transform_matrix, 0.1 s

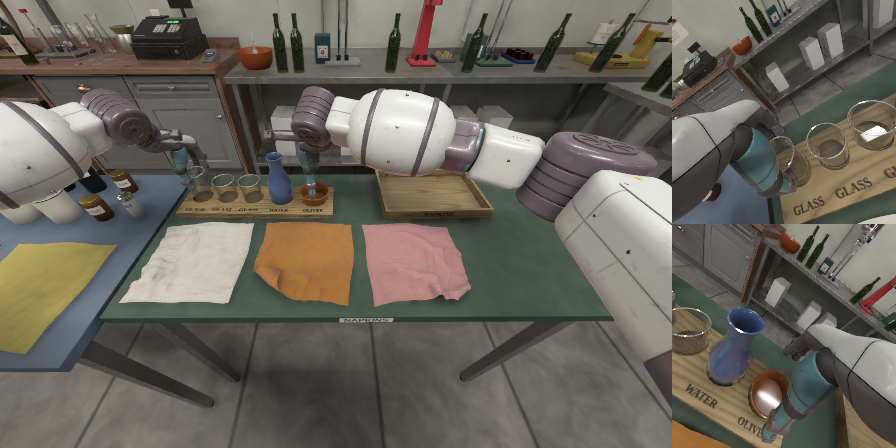R 834 71 916, 0 0 -100, 100 7 0, 119, tips 21 -13 152, 34 129 154, 9 130 155. L 838 423 912, -1 -1 -100, -100 -4 1, 53, tips 22 -19 153, 34 -92 154, 9 -94 154. Base. Head 0 46. Camera 234 0 1333, 70 0 -72, 0 -100 0
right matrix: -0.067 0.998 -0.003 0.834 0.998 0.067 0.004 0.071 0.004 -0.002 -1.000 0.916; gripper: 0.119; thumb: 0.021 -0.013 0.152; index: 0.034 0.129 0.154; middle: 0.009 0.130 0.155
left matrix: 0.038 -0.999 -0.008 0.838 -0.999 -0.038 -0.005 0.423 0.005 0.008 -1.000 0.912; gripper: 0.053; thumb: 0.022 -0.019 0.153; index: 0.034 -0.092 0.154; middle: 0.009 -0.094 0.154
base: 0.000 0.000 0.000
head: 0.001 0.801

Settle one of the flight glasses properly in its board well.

right matrix: -0.067 0.998 -0.002 0.833 0.998 0.067 0.004 0.071 0.004 -0.002 -1.000 0.916
left matrix: 0.039 -0.999 -0.008 0.837 -0.999 -0.038 -0.006 0.424 0.005 0.009 -1.000 0.908; gripper: 0.039; thumb: 0.023 -0.041 0.149; index: 0.033 -0.082 0.152; middle: 0.009 -0.082 0.151
